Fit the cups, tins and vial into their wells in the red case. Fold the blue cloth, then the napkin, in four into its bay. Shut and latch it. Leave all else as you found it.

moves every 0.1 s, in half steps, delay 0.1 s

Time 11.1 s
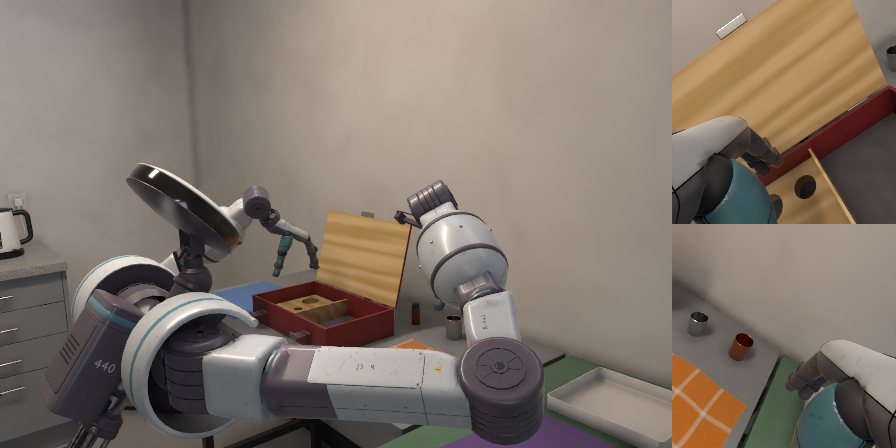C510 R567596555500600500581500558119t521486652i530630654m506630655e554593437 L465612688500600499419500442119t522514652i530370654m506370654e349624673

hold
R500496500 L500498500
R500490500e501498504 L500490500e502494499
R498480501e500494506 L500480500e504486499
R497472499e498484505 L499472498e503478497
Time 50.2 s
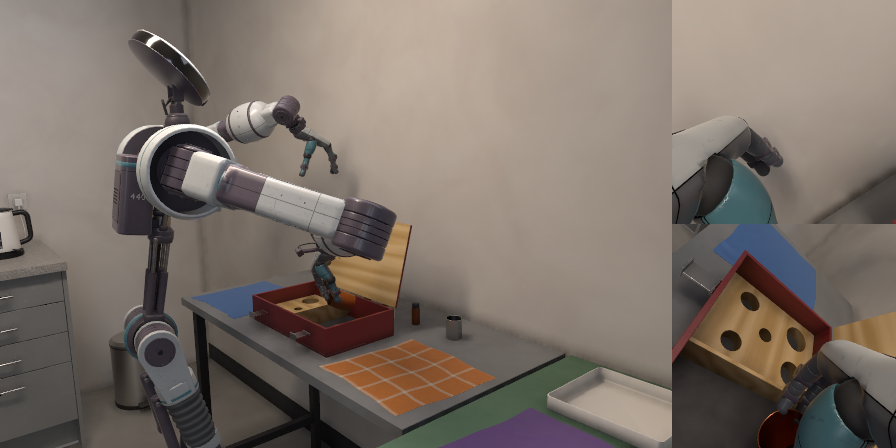C510 R492629674529595491472517594050t522522653i530592654m506593655e512555546 L483543776500600500418500443119t522514652i530370654m506370654e359516812

R485476534499530520500
R485478534499530520500e515504535
R482480532499530520500e515504533
R483482534502530521500
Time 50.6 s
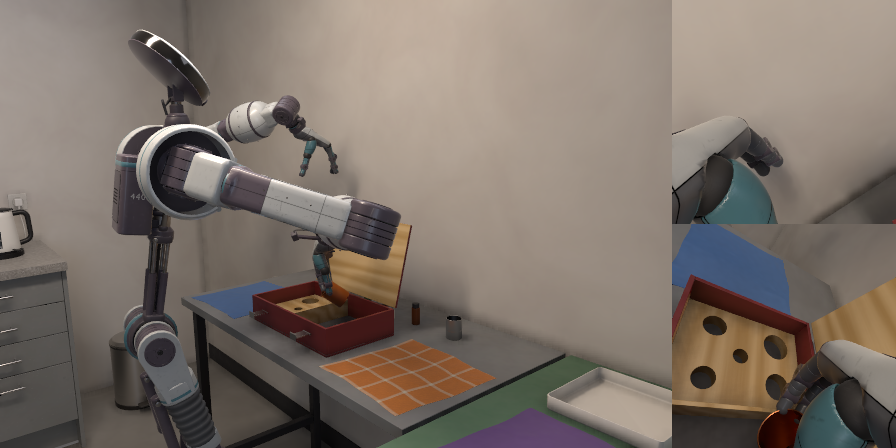C510 R488625681511598485492516598050t522522653i530592654m506593655e516556554 L483543776500600500418500443119t522514652i530370654m506370654e359516812

R486482535503532520500
R485484534505532519500
R485486534507530519500
R484488532507530519500
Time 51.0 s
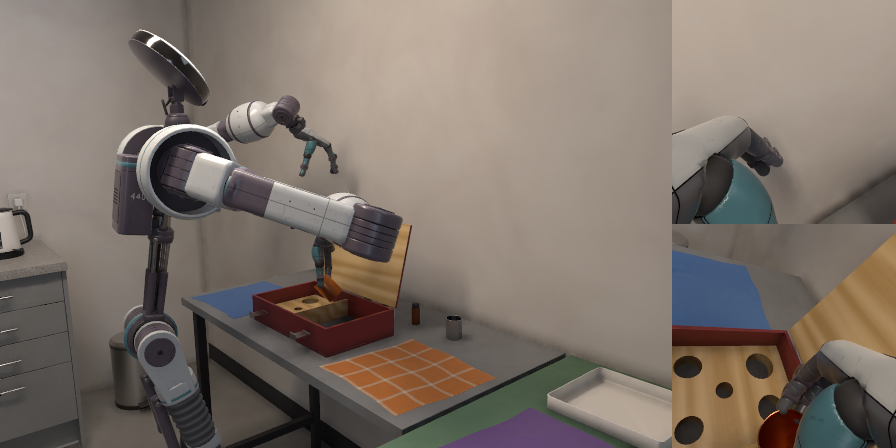C510 R484621689493599488513513598050t522522653i530592654m506593655e516560559 L483543776500600500418500443119t522514652i530370654m506370654e359516812

R485490534507532519500
R487494533509532518500
R488494530510532515500
R487496528510532515500e494522507
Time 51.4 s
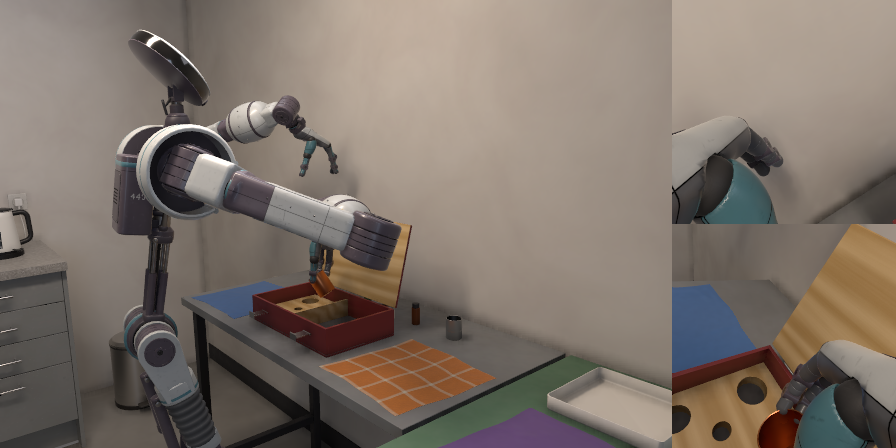C510 R481619696477597498535510593050t522522653i530592654m506593655e516566561 L483543776500600500418500443119t522514652i530370654m506370654e359516812

R485496529512532515500
R487500528512530515500
R487502528514530514500
R489502528516532513500
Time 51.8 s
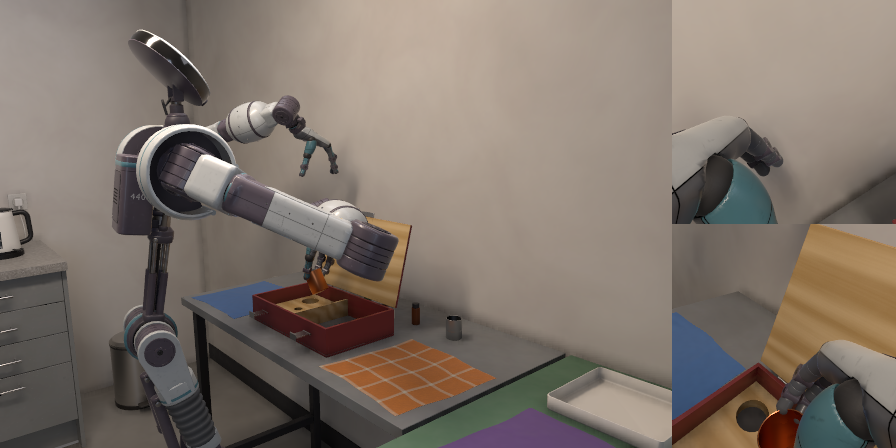C510 R478619702468594511552508585050t522522653i530592654m506593655e514570562 L483543776500600500418500443119t522514652i530370654m506370654e359516812

R488504526516532513500
R488508524516532513500
R488510524517532511500
R490512523516532509500
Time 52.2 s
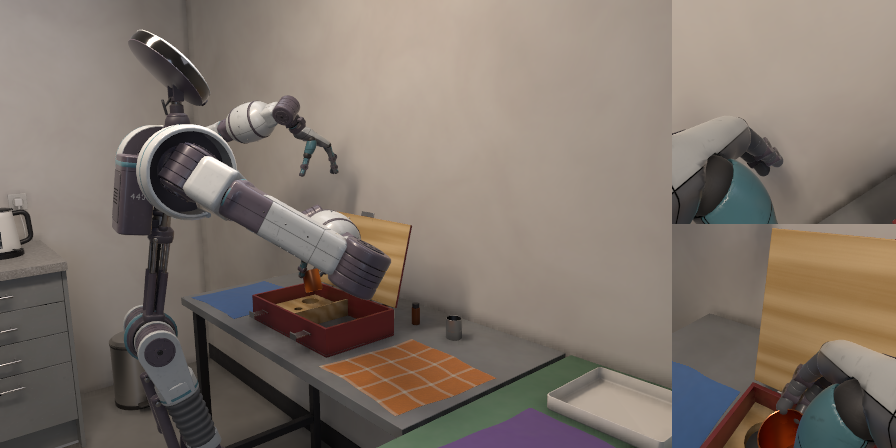C510 R475620710463587532573505569050t522522653i530592654m506593655e508583563 L483543776500600500418500443119t522514652i530370654m506370654e359516812

R491512523518532508500e465558505
R490514523518534508500e462562506
R491518521517534506500
R493520520519532506500
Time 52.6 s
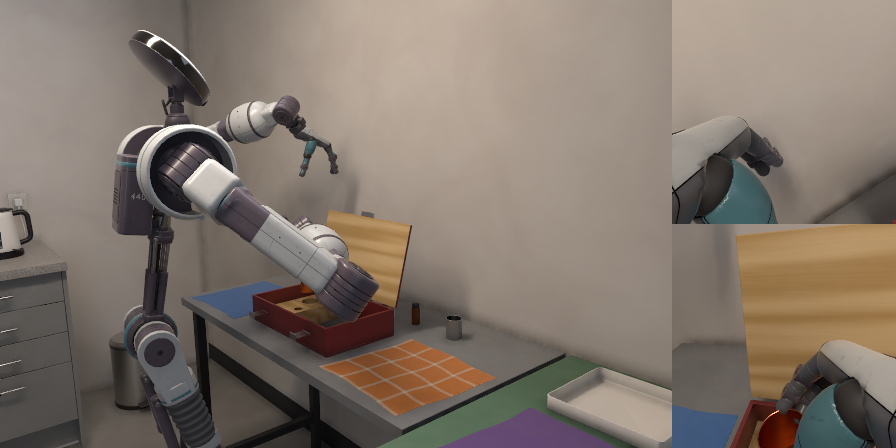C510 R474622715467581549585503552050t522522653i530592654m506593655e502593563 L483543776500600500418500443119t522514652i530370654m506370654e359516812

R492526518519532504500
R494530517518534502500
R498534516518532502500e435568510
R501534513515526501500e445554508
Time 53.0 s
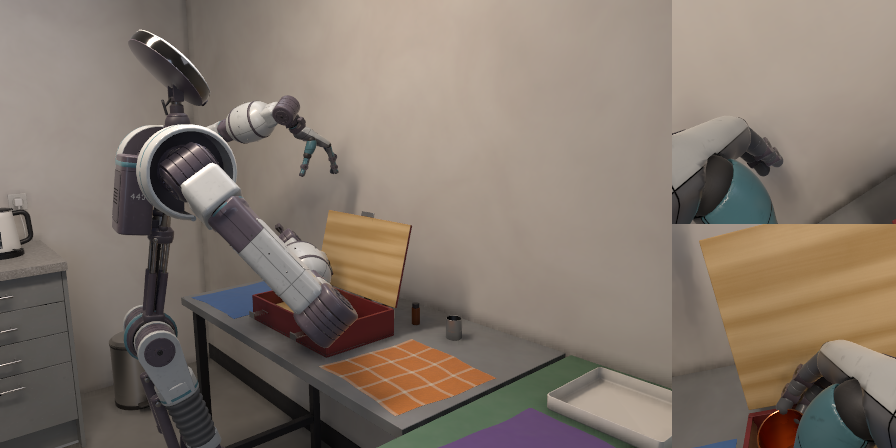C510 R473627719478572566595501530050t522522653i530592654m506593655e489608565 L483543776500600500418500443119t522514652i530370654m506370654e359516812

R503528507511520500500e455540506
R501516504
R501506502502504499500
R500502500
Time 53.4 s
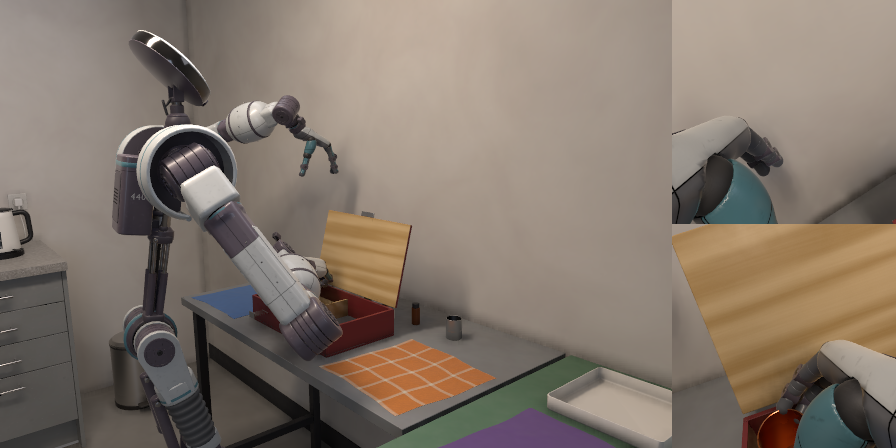C510 R474632721486567573598500519050t522522653i530592654m506593655e481617566 L483543776500600500418500443119t522514652i530370654m506370654e359516812

hold
hold
R501502502497500499500
R500504504495500498500
R499506503495500498500
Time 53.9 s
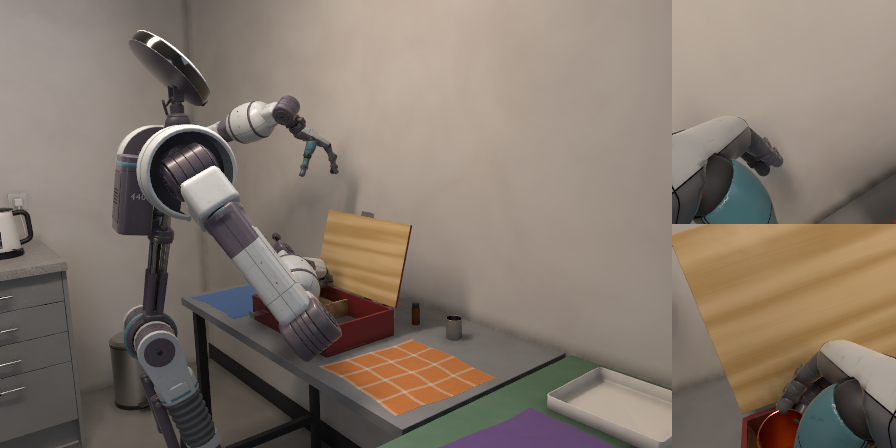C510 R474632721487567573598500519050t522522653i530592654m506593655e480617566 L483543776500600500418500443119t522514652i530370654m506370654e359516812

R500506500
hold
R502502499
R500504500
